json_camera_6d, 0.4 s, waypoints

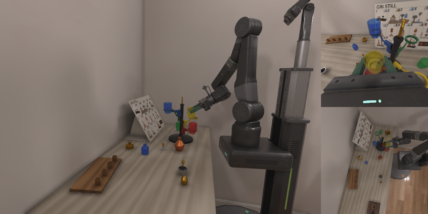R 194 24 1167, -86 49 12, 5 -16 99, 52. Base. Camera 450, 2 -98 -18
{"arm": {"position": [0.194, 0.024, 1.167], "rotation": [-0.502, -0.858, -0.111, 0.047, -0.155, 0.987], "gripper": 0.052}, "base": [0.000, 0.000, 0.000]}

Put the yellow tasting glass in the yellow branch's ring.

{"arm": {"position": [0.234, 0.007, 1.279], "rotation": [-0.477, -0.879, -0.002, 0.267, -0.147, 0.953], "gripper": 0.042}, "base": [0.000, 0.000, 0.000]}
